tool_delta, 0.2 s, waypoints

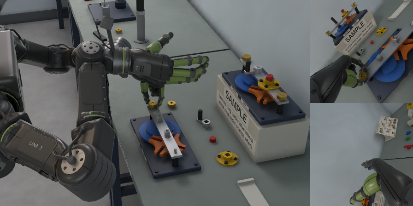R 66 545 1072, 75 -4 66, 65 21 -73, 96, tips 15 -12 123, 21 106 124, 4 106 125, -13 107 122, -28 104 102. L -18 944 1456, 0 100 0, -100 0 -1, 6, tips -2 -31 125, 31 -60 125, 7 -45 70, -10 -41 62, -22 -41 56. Base. Camera 1027, -1 54 84, 100 1 0

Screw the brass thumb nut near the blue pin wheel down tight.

R500500500500500500500 L500500500500500500514t516509500i485490500m500500500r500500499l501500499 B500500500
